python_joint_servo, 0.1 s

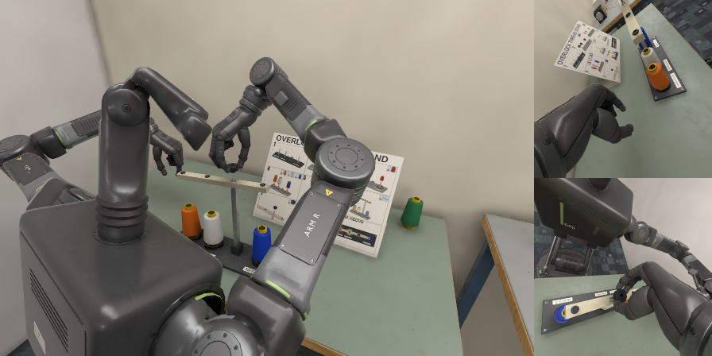R joints 126 -3 -75 62 141 -105 -74, 399 100 1032, 0 0 -100, -91 40 0, 20, tips 15 28 124, 24 63 125, 6 64 125, -10 43 56, -22 42 51. L joints 55 97 -23 107 127 -78 -45, 404 401 908, 0 0 -100, -50 87 0, 17, tips 15 -25 124, 15 -70 126, 6 -43 74, -9 -40 66, -21 -39 59. Torso joints 125. Base. Camera -30 -364 1333, 68 56 -47, 64 -77 1
right.servo_j([2.204, -0.051, -1.301, 1.077, 2.469, -1.832, -1.284])
right.gripper.move(0.020)
right.move_thumb(0.015, 0.028, 0.124)
right.move_index(0.024, 0.063, 0.125)
right.move_middle(0.006, 0.064, 0.125)
right.move_ring(-0.010, 0.043, 0.056)
right.move_little(-0.022, 0.042, 0.051)
left.servo_j([0.959, 1.698, -0.403, 1.861, 2.213, -1.364, -0.792])
left.gripper.move(0.017)
left.move_thumb(0.015, -0.025, 0.124)
left.move_index(0.015, -0.070, 0.126)
left.move_middle(0.006, -0.043, 0.074)
left.move_ring(-0.009, -0.040, 0.066)
left.move_little(-0.021, -0.039, 0.059)
torso.move(0.125)
base.move(0.000, 0.000, 0.000)

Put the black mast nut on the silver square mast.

right.servo_j([2.205, -0.034, -1.349, 1.101, 2.492, -1.801, -1.310])
right.gripper.move(0.005)
right.move_thumb(0.016, 0.042, 0.120)
right.move_index(0.023, 0.055, 0.123)
right.move_middle(0.006, 0.058, 0.123)
right.move_ring(-0.010, 0.044, 0.055)
right.move_little(-0.021, 0.042, 0.051)
left.servo_j([0.956, 1.697, -0.407, 1.862, 2.211, -1.361, -0.794])
left.gripper.move(0.016)
left.move_thumb(0.015, -0.024, 0.124)
left.move_index(0.015, -0.069, 0.125)
left.move_middle(0.006, -0.044, 0.074)
left.move_ring(-0.010, -0.040, 0.065)
torso.move(0.127)
